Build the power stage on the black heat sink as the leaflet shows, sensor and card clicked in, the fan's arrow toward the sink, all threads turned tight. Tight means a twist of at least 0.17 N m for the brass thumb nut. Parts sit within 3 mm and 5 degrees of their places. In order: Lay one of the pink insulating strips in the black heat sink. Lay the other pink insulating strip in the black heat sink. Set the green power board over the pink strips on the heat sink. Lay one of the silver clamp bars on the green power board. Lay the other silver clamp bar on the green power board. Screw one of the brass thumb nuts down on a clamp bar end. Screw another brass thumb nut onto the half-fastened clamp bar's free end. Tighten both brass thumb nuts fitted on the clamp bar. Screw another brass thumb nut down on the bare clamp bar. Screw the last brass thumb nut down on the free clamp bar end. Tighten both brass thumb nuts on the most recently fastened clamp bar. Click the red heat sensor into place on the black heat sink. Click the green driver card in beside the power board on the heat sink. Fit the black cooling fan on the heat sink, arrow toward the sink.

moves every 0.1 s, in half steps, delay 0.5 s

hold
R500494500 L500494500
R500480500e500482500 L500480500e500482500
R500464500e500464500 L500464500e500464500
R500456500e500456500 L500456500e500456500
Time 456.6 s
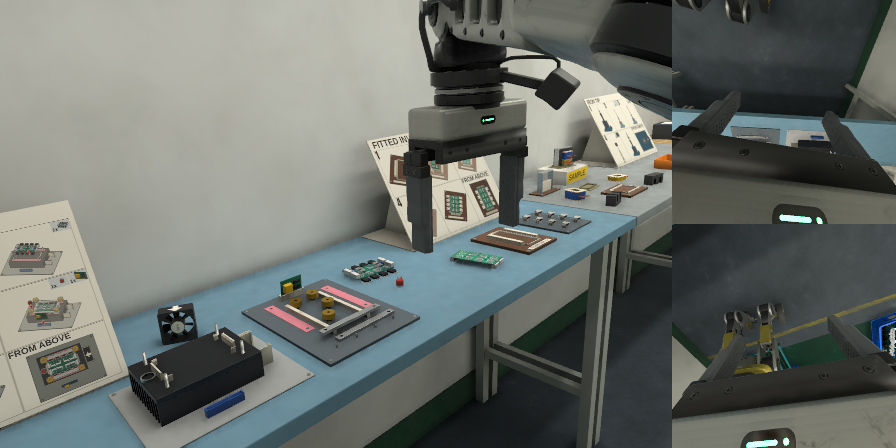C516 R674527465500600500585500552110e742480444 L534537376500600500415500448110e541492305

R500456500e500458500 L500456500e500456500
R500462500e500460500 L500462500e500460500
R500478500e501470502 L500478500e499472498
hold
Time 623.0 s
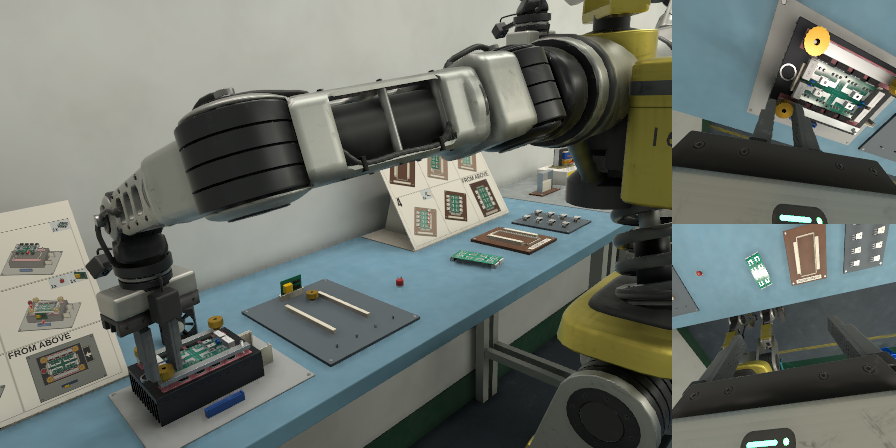C516 R601515519500600500575500566110e672467511 L439586399500600499566500575022e484509348

L500500502500382500500
L500500500500382500500
L500500500500382500500
L500500500500382500500
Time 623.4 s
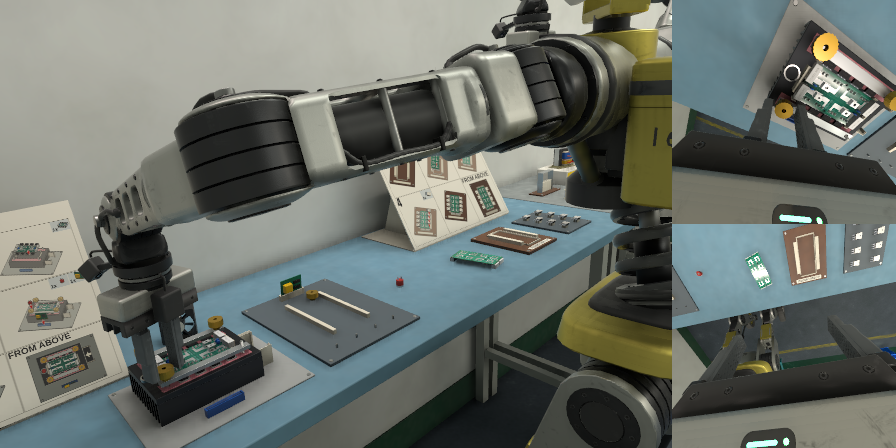C516 R601515519500600500575500566110e672467511 L439586399501600500534500594032e485509348

L500500500500382500500
L500500500500382500500
L500500500500382500500
L500500500500382500500
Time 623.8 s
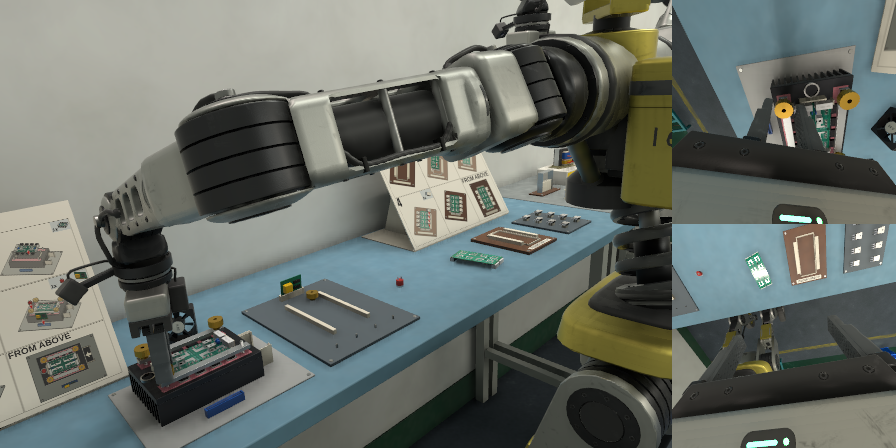C516 R601515519500600500575500566110e672467511 L439586399500600500448500585030e485509348

L500500500500382500500
L500500500500382500500
L500500500500382500500
L500500500500382500500
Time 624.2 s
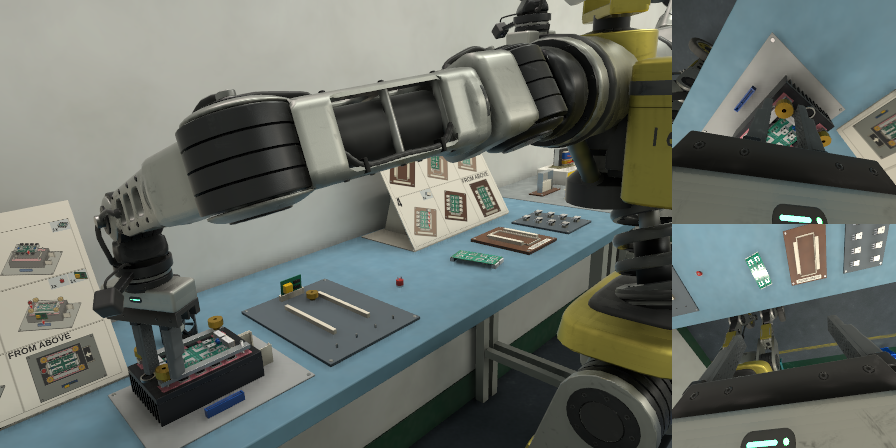C516 R601515519500600500575500566110e672467511 L439586400500600501403500524030e485510348

L500500500500382500500
L500500500500382500500
L500500500500382500500e496494501
L500500500502382500500
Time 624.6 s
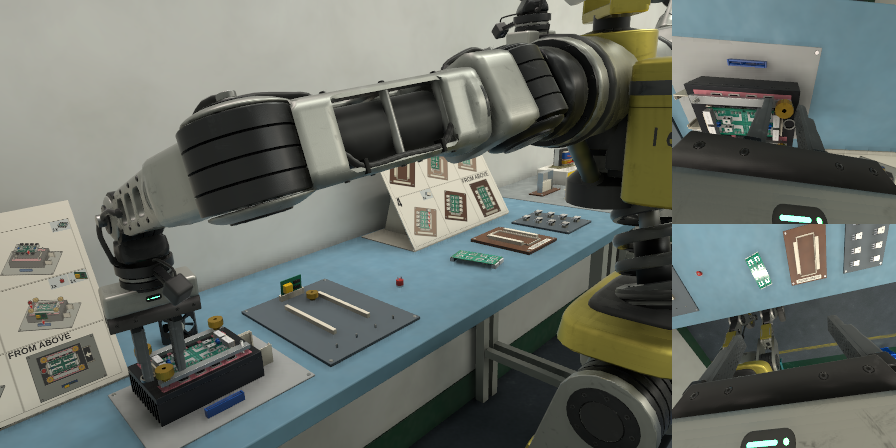C516 R601515519500600500575500566110e672467511 L439586400499600500421500439030e485510347

L500500500502382500500
L501502498500382500500
L500500500500382500500
L500498500500382500500
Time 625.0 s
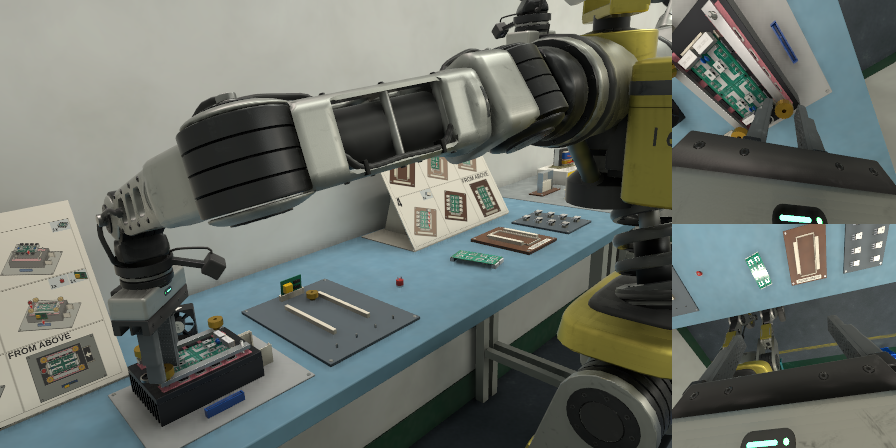C516 R601515519500600500575500566110e672467511 L439586399499600499510499400030e485510348

L500500500500382500500
L500500500500382500500
L500500500500390500500
L500500500500432500500
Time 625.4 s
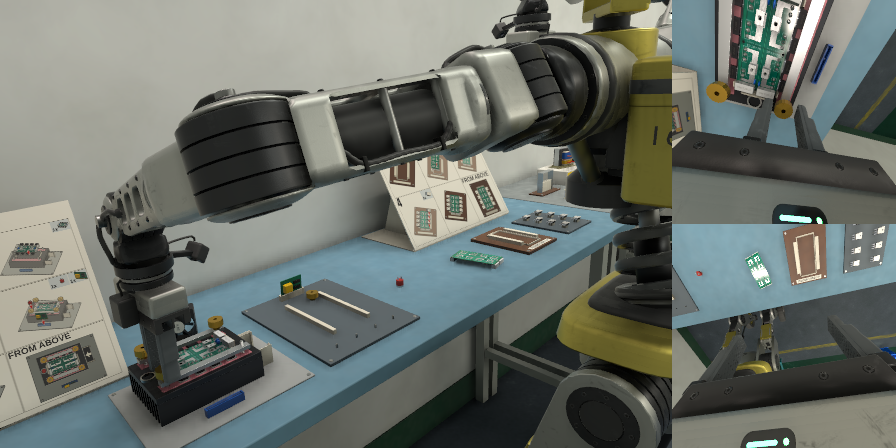C516 R601515519500600500575500566110e672467511 L439586399500600500577500437030e485509348

L500500500500476500500
hold
hold
L500500500500552500480
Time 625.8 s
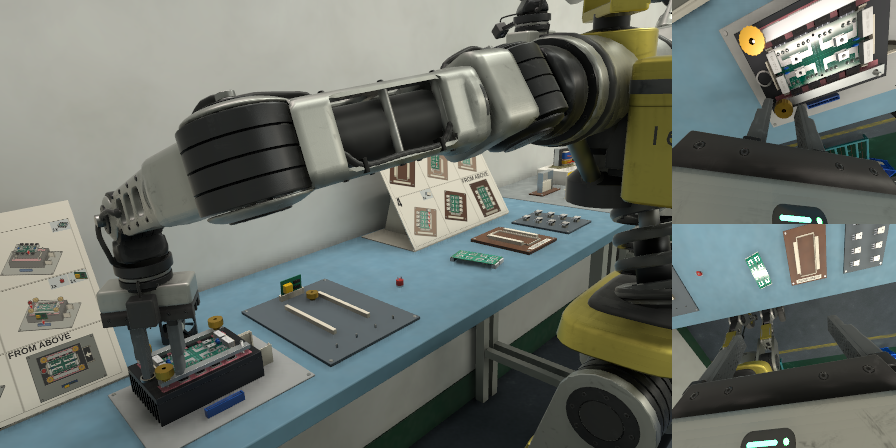C516 R601515519500600500575500566110e672467511 L439586399500600500598500521030e485510348

L500500500500600500500
L500500500500616500500
L500500500500618500500
L500500500500618500500
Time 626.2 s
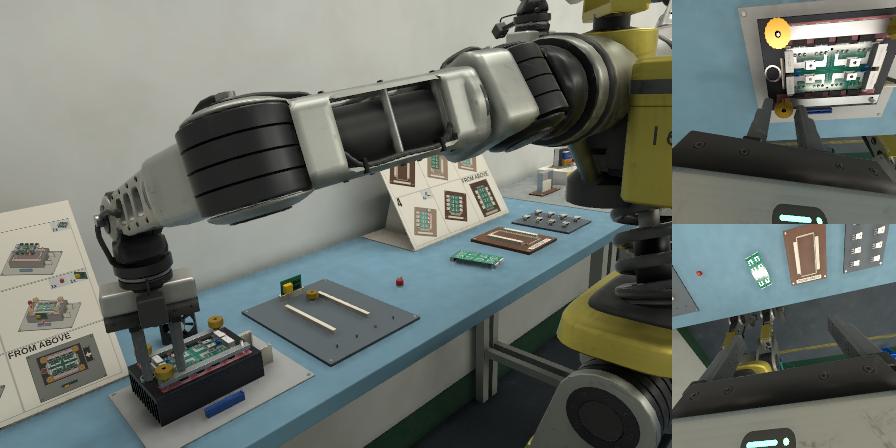C516 R601515519500600500575500566110e672467511 L439586399500600500592500540030e485510348

L500500502500618500500
L500500500500618500500
L500500500500620500500
L500500500500618500500
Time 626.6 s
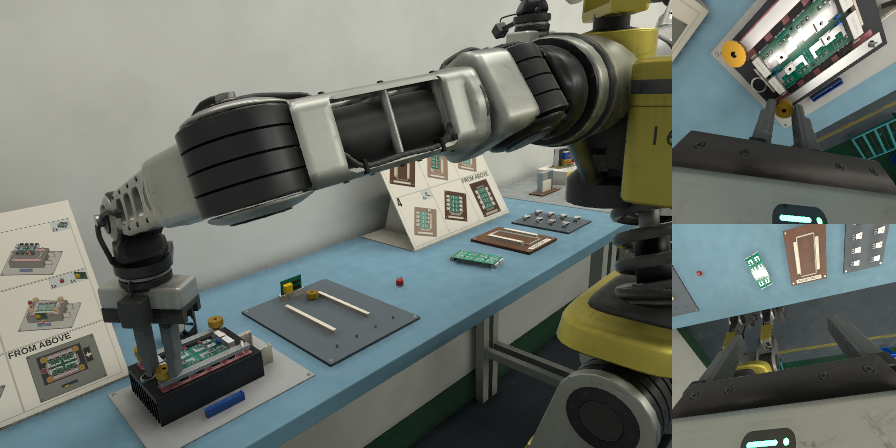C516 R601515519500600500575500566110e672467511 L439586399500600500592500460023e485510348

L500500500500618500500
L500500500500618500500
L500500500500618500500
L500500500500618500500
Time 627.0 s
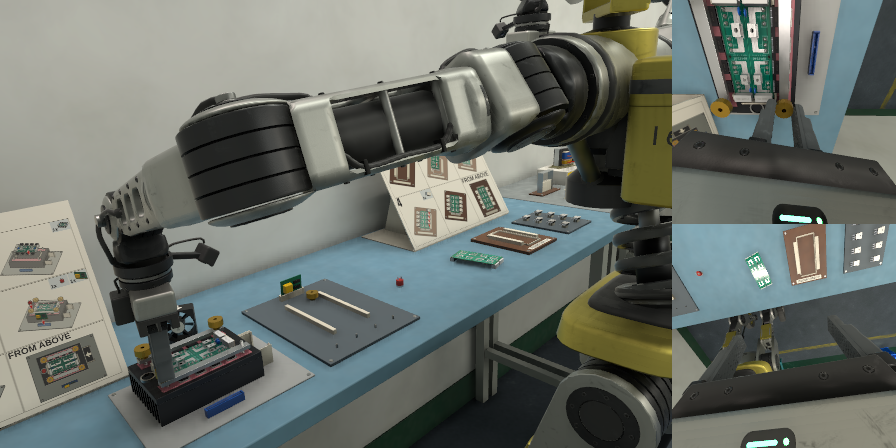C516 R601515519500600500575500566110e672467511 L439586399500600500526500403023e485510348

L500500500500618500500
L500500500500618500500
L500500500500618500500
L500500500500618500500
